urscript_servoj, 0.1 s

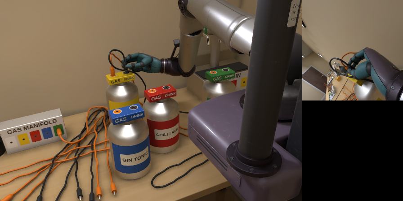R joints 1 80 -12 68 -64 -95 119, 642 150 1036, -26 97 4, 96 25 14, 9, tips 15 33 124, 24 58 126, 5 57 125, -10 43 56, -22 42 51. Torso joints 816. Base. Camera -344 445 1464, 81 -32 -50, -39 -92 -5
servoj([0.0177, 1.4041, -0.2103, 1.1832, -1.1189, -1.6616, 2.0743])
rq_move(230)
set_thumb([0.015, 0.033, 0.124])
set_index([0.024, 0.058, 0.126])
set_middle([0.005, 0.057, 0.125])
set_ring([-0.010, 0.043, 0.056])
set_little([-0.022, 0.042, 0.051])
set_torso([0.816])
set_base([0.000, 0.000, 0.0000])

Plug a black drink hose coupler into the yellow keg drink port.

servoj([0.0192, 1.4195, -0.2092, 1.1701, -1.1188, -1.6597, 2.0721])
rq_move(255)
set_thumb([0.019, 0.064, 0.111])
set_index([0.020, 0.042, 0.119])
set_middle([0.005, 0.044, 0.118])
set_ring([-0.011, 0.042, 0.056])
set_base([0.000, 0.000, 0.0002])
